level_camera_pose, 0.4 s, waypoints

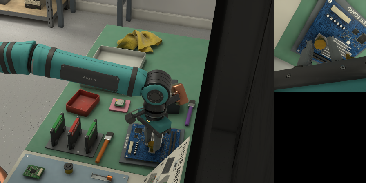R 82 993 1040, -1 100 0, -62 0 79, 33. Camera 1056, 2 60 80, 100 -3 0
R521748510499600500438500579033

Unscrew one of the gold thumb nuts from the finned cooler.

R521748510500600500436499577000
